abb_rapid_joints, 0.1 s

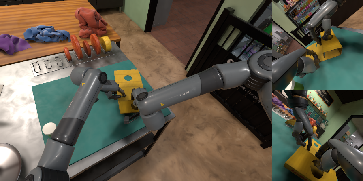R joints 98 38 -104 105 -146 76 -64, 579 -21 49, 38 -6 -92, 91 -14 38, 0, tips 17 40 122, 24 52 124, 6 53 125, -13 54 120. L joints 46 31 -32 80 76 -75 -43, 634 78 21, 0 -3 -100, -20 98 -3, 0, tips 36 -78 94, 30 -110 121, 6 -40 65, -13 -37 60. Torso joints 563. Base. Camera 218 181 636, 55 -30 -78, -33 -94 13
T_ROB_R: MoveAbsJ [97.7,38.3,-103.9,105.1,-145.9,75.6,-64.0], vmax, fine, tool0;
T_ROB_R: g_MoveTo 0.0;
T_ROB_R: Set_thumb [16.6,39.6,122.4];
T_ROB_R: Set_index [24.0,52.5,123.8];
T_ROB_R: Set_middle [5.6,52.8,124.7];
T_ROB_R: Set_ring [-13.2,54.0,120.2];
T_ROB_L: MoveAbsJ [45.7,30.8,-32.3,80.3,75.8,-74.9,-42.8], vmax, fine, tool0;
T_ROB_L: g_MoveTo 0.0;
T_ROB_L: Set_thumb [35.5,-77.7,94.0];
T_ROB_L: Set_index [29.6,-110.4,120.7];
T_ROB_L: Set_middle [5.6,-40.2,64.8];
T_ROB_L: Set_ring [-13.0,-37.3,59.9];
Set_torso [563.0];
Set_base [0.0,0.0,0.0];

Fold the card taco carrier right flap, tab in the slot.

T_ROB_R: MoveAbsJ [97.7,38.4,-103.7,104.6,-145.3,75.0,-64.5], vmax, fine, tool0;
T_ROB_R: Set_thumb [19.9,60.9,113.1];
T_ROB_R: Set_index [23.1,40.3,118.9];
T_ROB_R: Set_middle [5.6,44.4,120.8];
T_ROB_R: Set_ring [-13.3,52.2,119.6];
T_ROB_L: MoveAbsJ [46.2,30.3,-33.7,79.3,74.6,-75.1,-42.4], vmax, fine, tool0;
T_ROB_L: Set_index [29.6,-106.6,121.4];
T_ROB_L: Set_middle [5.6,-40.2,65.6];
T_ROB_L: Set_ring [-12.8,-37.4,59.8];
